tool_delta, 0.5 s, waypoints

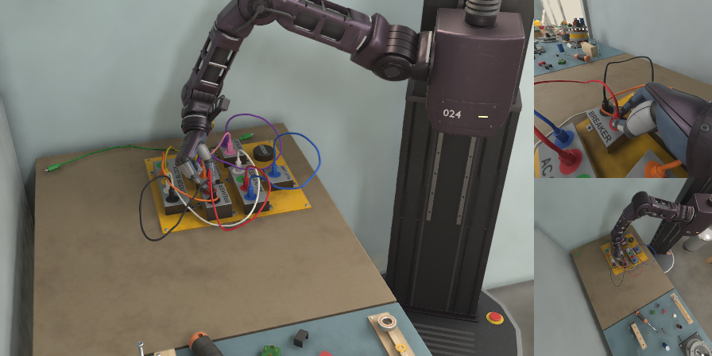R -134 775 1171, 46 78 -42, -68 1 -73, 0, tips 15 30 104, 14 48 106, 5 38 53, -9 36 47, -18 35 42. Base. Camera 829, -1 55 84, 100 1 0

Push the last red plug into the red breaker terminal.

R496499503517499480501t502531483i507467479m500500500r500500500l500500500
